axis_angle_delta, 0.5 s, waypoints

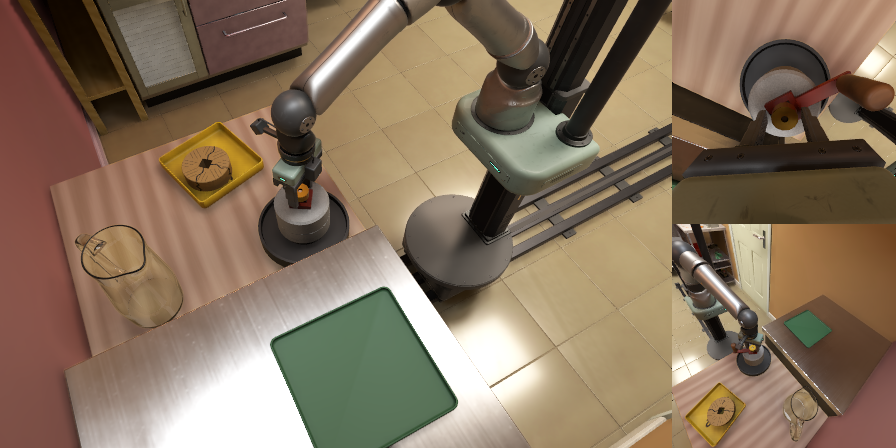R 651 47 160, 2 -1 -100, -83 -56 -1, 49. Base. Camera 858 595 944, -25 -48 -84, -88 48 0

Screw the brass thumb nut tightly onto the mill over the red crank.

position: 0.0 -0.1 0.0; rotation: -0.02 0.01 1.00 44.7; gripper: 0.9
